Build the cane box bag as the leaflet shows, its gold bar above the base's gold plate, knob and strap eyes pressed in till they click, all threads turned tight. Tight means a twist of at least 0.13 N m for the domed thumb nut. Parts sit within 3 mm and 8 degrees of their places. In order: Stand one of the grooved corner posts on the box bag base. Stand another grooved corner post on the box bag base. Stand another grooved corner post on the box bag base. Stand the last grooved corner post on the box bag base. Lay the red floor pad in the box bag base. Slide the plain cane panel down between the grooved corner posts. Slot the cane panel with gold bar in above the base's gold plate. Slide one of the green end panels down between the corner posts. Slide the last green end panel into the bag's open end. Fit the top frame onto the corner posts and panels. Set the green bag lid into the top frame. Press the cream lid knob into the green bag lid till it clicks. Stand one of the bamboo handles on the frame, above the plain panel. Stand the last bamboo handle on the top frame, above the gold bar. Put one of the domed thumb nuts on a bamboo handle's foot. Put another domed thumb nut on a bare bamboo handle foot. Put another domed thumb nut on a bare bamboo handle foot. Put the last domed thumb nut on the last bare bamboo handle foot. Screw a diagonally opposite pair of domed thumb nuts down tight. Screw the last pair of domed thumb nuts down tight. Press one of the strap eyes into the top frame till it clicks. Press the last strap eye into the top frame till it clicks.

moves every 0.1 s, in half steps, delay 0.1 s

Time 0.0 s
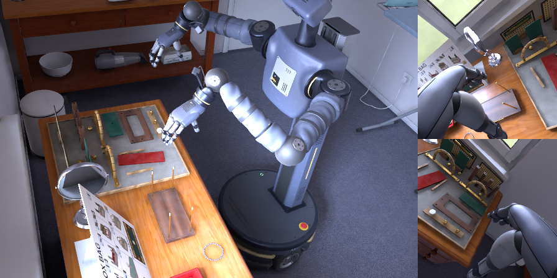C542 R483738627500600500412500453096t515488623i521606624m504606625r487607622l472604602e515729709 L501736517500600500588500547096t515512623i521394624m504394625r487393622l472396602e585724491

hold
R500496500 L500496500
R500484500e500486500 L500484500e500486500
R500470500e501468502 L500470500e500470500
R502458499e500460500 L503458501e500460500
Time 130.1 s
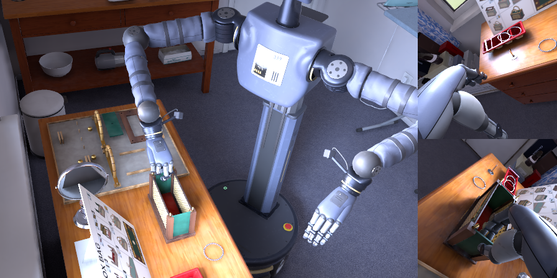C542 R489773505499600495546496412017t515530625i523563626m506562625r490542559l478541554e455701600 L605746439500600500573500568096t515512623i521394624m504394625r487393622l472396602e691683496

Rr500498506l501498503
Rm500501500r500498504l501498503
Rr500499503l501499503
Rr500500502
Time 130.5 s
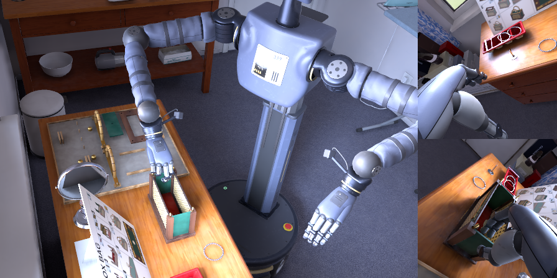C542 R489773505499600495546496412022t515529625i523565626m506565625r490540565l479538558e455701600 L605746439500600500573500568096t515512623i521394624m504394625r487393622l472396602e691683496

R500492500
R500476500l500500501
R500462500
R500454500
R501462502
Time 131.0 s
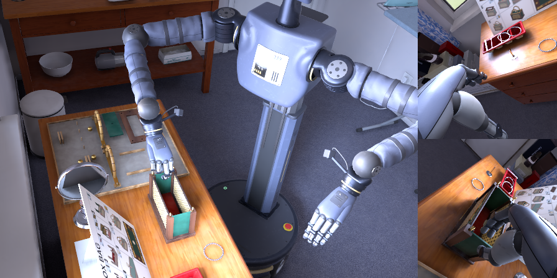C542 R489767505499600495546496411022t515529625i523565626m506565625r490540566l478539559e455698601 L605746439500600500573500568096t515512623i521394624m504394625r487393622l472396602e690683496

R500482500
hold
R500500500
hold
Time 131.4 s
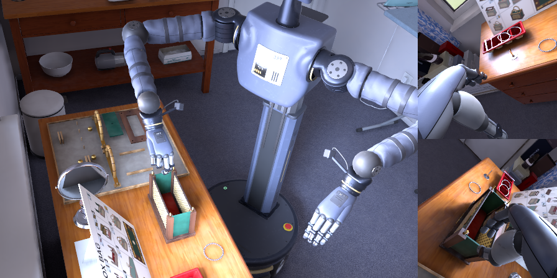C542 R489764505499600495546496411022t515529625i523565626m506565625r490540566l478539559e455697602 L605746439500600500573500568096t515512623i521394624m504394625r488393622l472396602e691683496

R501496502 L500496500
R500488500e499482498 L500486500e500490500
R500474500e499468498 L500474500e500476500
R500460500e500462500 L500462500e501466502
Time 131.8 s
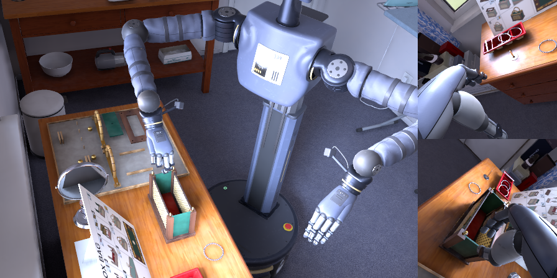C542 R489761505499600495546496411022t515529625i523565626m506565625r490540566l478539559e454693602 L605743439500600500573500568096t515512623i521394624m504394625r487393622l472396602e691681496

R500454500e501462502 L501454502e501464502
R500454500e500460500 L501452502e501460502
R501460502e500460500 L500458500e500458500
R500462500e500460500 L500462500e500460500
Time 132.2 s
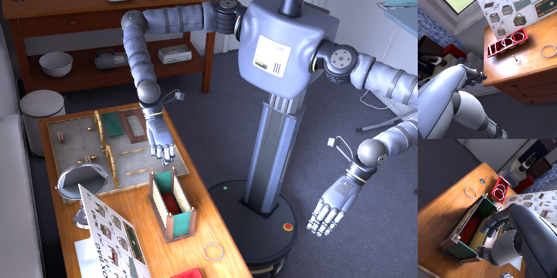C542 R489751505499600495546496412022t515529625i523565626m506565625r490540566l478539559e454684602 L605733439500600500573500568096t515512623i521394624m504394625r487393622l472396602e691672496

R500462500e500460500 L499460498e500462500
R500462500e500462500 L500462500e500462500
R500462500e500462500 L500464500e500462500
R498462501e500462500 L501462502e500462500
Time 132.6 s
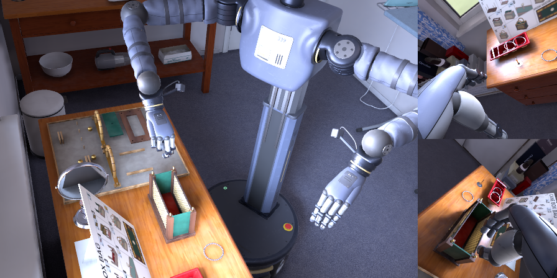C542 R489742505499600495546496411022t515529625i523565626m506565625r490540566l478539559e454676602 L605725439500600500573500568096t515512623i521394624m504394625r487393622l472396602e691664496

R500462500e500462500 L500462500e500462500
R500462500e500462500 L500462500e500462500
R500464500e500462500 L500464500e499462498
R500462500e500462500 L500462500e500460500
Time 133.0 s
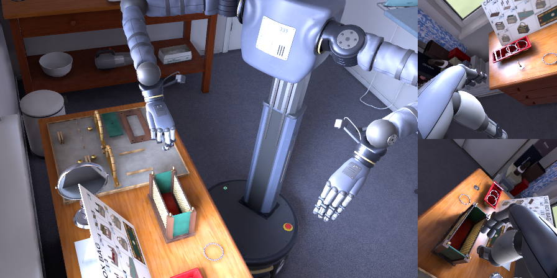C542 R489734505499600495546496411022t515529625i523565626m506565625r490540566l478539559e454667602 L605717439500600500573500568096t515512623i521394624m504394625r487393622l472396602e691655496

R501466502e500462500 L500466500e499460498
R501476502e501468497 L501476502e499466498
hold
hold
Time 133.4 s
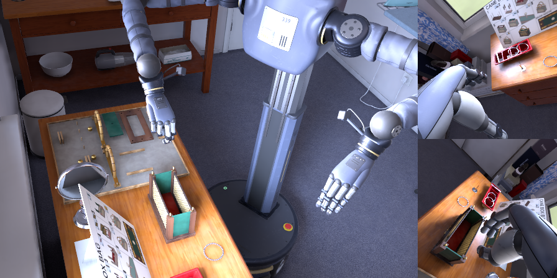C542 R489729505499600495546496411022t515529625i523565626m506565625r490540566l478539559e455661601 L605711439500600499573500568096t515512623i521394624m504394625r487393622l472396602e691649496

hold
hold
L500498500
B500500499
B500500489
